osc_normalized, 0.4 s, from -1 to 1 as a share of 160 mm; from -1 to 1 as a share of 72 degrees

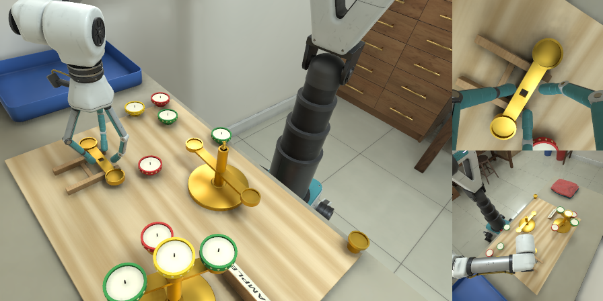R 585 -259 40, 0 0 -100, -98 19 0, 37, tips 0 -25 200, 21 12 200, -21 12 199. Base. Camera 876 246 572, -63 -39 -67, -61 79 11

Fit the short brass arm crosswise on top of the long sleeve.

[0.000, -0.001, -0.037, 0.000, 0.000, 0.000, 0.70, 0.000, 0.035, -0.008, -0.031, -0.018, -0.009, 0.033, -0.018, -0.007, 0.000, 0.000, 0.000]
